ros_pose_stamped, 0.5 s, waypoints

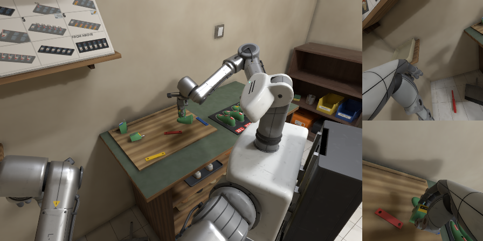R 555 -328 143, 1 0 -100, 64 -77 0, 33, tips 15 26 134, 26 75 135, 7 75 135, -11 47 60. L 520 429 250, 0 0 -100, -100 0 0, 104, tips 9 10 133, 25 -112 135, 7 -113 135, -11 -113 131. Base. Camera -2 511 761, 46 -69 -56, -84 -54 -3
right_pose: {position: {x: 0.5550, y: -0.3277, z: 0.1430}, orientation: {x: -0.940, y: -0.342, z: -0.004, w: 0.000}}
right_gripper: {position: 0.0327}
right_thumb: {thumb_x: 0.0146, thumb_y: 0.0263, thumb_z: 0.1341}
right_index: {index_x: 0.0259, index_y: 0.0752, index_z: 0.1353}
right_middle: {middle_x: 0.0067, middle_y: 0.0753, middle_z: 0.1353}
right_ring: {ring_x: -0.0107, ring_y: 0.0469, ring_z: 0.0601}
left_pose: {position: {x: 0.5204, y: 0.4293, z: 0.2496}, orientation: {x: 0.707, y: -0.707, z: 0.000, w: 0.002}}
left_gripper: {position: 0.1037}
left_thumb: {thumb_x: 0.0088, thumb_y: 0.0099, thumb_z: 0.1331}
left_index: {index_x: 0.0249, index_y: -0.1125, index_z: 0.1348}
left_middle: {middle_x: 0.0065, middle_y: -0.1126, middle_z: 0.1353}
left_ring: {ring_x: -0.0114, ring_y: -0.1133, ring_z: 0.1313}
base: {forward: 0.0000, left: 0.0000, turn_left: 0.000}

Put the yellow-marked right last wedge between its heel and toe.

right_pose: {position: {x: 0.4534, y: -0.4983, z: 0.1419}, orientation: {x: -0.989, y: -0.147, z: 0.000, w: 0.001}}
right_gripper: {position: 0.0181}
right_thumb: {thumb_x: 0.0167, thumb_y: 0.0517, thumb_z: 0.1262}
right_index: {index_x: 0.0244, index_y: 0.0626, index_z: 0.1323}
right_middle: {middle_x: 0.0065, middle_y: 0.0627, middle_z: 0.1313}
right_ring: {ring_x: -0.0107, ring_y: 0.0463, ring_z: 0.0602}
left_pose: {position: {x: 0.5203, y: 0.4289, z: 0.2499}, orientation: {x: 0.707, y: -0.707, z: 0.000, w: 0.001}}
base: {forward: 0.0000, left: 0.0001, turn_left: 0.000}
